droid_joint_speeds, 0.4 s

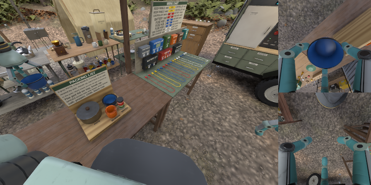R joints 144 -9 121 126 32 59 58, 313 -410 347, 0 0 -100, 94 34 0, 77, tips 0 -47 147, 41 24 146, -40 23 146. L joints 128 76 -113 58 -142 136 -113, 379 689 363, 0 0 -100, 75 -67 0, 93, tips 0 58 147, 46 -26 147, -47 -26 147. Torso joints 415. Base. Head 13 45. Camera 104 21 672, 69 15 -71, 22 -98 0

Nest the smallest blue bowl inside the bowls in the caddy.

[-0.01, 0.00, 0.01, 0.01, 0.02, -0.01, 0.00, 0.45, 0.000, 0.000, 0.000, 0.000, 0.000, 0.000, 0.000, 0.000, 0.000, 0.38, -0.19, -0.26, 0.49, 0.16, 0.26, -0.31, 0.45, 0.000, 0.000, 0.000, 0.000, 0.000, 0.000, 0.000, 0.000, 0.000, 0.004, 0.000, 0.000, 0.000, 0.00, 0.00]
